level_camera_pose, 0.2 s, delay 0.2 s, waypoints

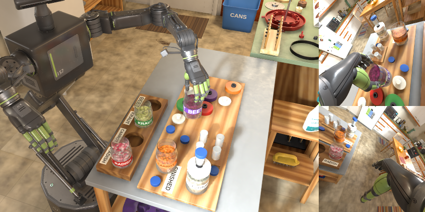R -367 709 632, 0 100 0, 83 0 -56, 96, tips 15 -12 123, 21 106 124, 4 106 125, -13 107 122, -28 104 102. L 131 811 955, 0 100 0, -43 0 90, 62, tips 17 -9 125, 21 -86 126, 4 -88 125, -13 -82 122, -28 -82 109. Base. Camera 991, 0 68 74, 100 0 0
R408677408500600500583500444096t500500500i500500500m500500500r500500500l500500500 L533703489500600500457500590062t500500500i500500500m500500500r500500500l500500500 B500500500

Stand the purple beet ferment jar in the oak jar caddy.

L497702507500600500457500590048t499461490i500522498m501517497r501506499
